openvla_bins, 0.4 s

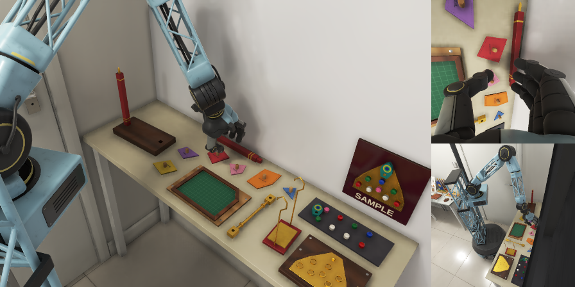R 35 -10 1277, 21 49 85, 62 -73 27, 39, tips 0 -32 176, 30 30 178, 0 31 178, -30 31 178. Camera 1635, 1 -79 -61

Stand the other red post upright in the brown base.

136 148 149 124 139 123 67 128 128 128 128 128 128 128 128 128 128 128 128
